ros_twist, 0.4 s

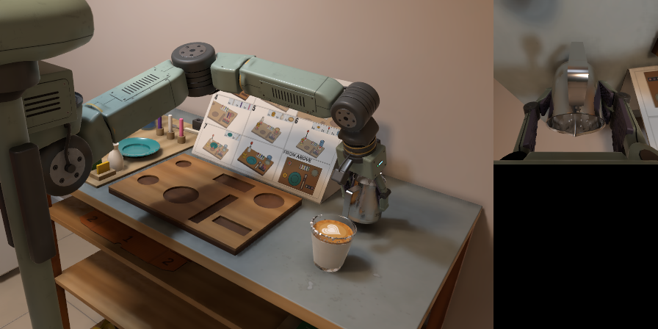R 700 -413 73, 42 -8 -91, 18 98 0, 73. Base. Camera -167 -689 546, 74 51 -43, 59 -81 6

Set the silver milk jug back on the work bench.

twist: {linear: {x: 0.006, y: 0.001, z: -0.045}, angular: {x: 0.01, y: -0.02, z: 0.00}}
gripper: {position: 0.062}
cmd_vel: {linear: {x: 0.000, y: 0.000}, angular: {z: 0.000}}
